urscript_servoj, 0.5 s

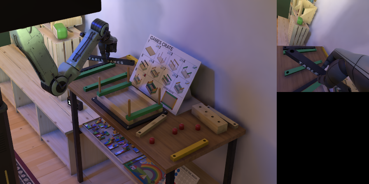R joints -9 14 115 17 -95 -21, 589 160 220, 1 1 -100, 80 60 2, 9, tips 19 37 148, 21 75 150, 8 54 76, -13 51 67. Torso joints 745. Base. Camera -540 -1614 1289, 51 68 -52, 80 -60 0
servoj([-0.1600, 0.2516, 2.0099, 0.2925, -1.6552, -0.3627])
rq_move(235)
set_thumb([0.019, 0.037, 0.148])
set_index([0.021, 0.075, 0.150])
set_middle([0.008, 0.054, 0.076])
set_ring([-0.013, 0.051, 0.067])
set_torso([0.745])
set_base([0.000, 0.000, 0.0000])

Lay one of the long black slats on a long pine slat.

servoj([-0.0371, 0.1251, 2.2234, 0.1455, -1.7078, -0.1708])
rq_move(255)
set_thumb([0.022, 0.059, 0.141])
set_index([0.025, 0.053, 0.142])
set_middle([0.008, 0.054, 0.077])
set_ring([-0.013, 0.051, 0.068])
set_base([0.000, 0.000, 0.0003])
